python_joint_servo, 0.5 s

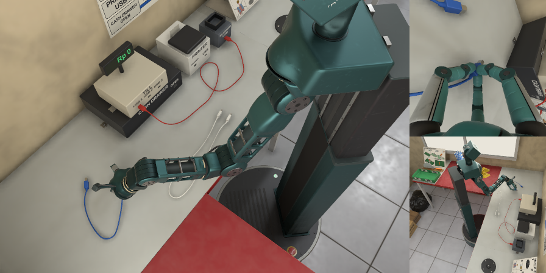R joints -11 17 96 -6 -73 113, 593 -16 842, 40 -61 -68, -55 -76 36, 6, tips 0 -14 152, 5 3 150, -12 7 152. Torso joints 634. Base. Camera 306 487 1918, -2 -50 -87, -100 9 -3
arm.servo_j([-0.186, 0.301, 1.677, -0.112, -1.269, 1.975])
arm.gripper.move(0.006)
arm.move_thumb(0.000, -0.014, 0.152)
arm.move_index(0.005, 0.003, 0.150)
arm.move_middle(-0.012, 0.007, 0.152)
torso.move(0.634)
base.move(0.000, 0.000, 0.000)

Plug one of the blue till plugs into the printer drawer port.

arm.servo_j([-0.008, 0.100, 1.934, 0.219, -1.338, 1.474])
arm.gripper.move(0.000)
arm.move_thumb(-0.001, -0.003, 0.147)
arm.move_middle(-0.001, -0.003, 0.144)
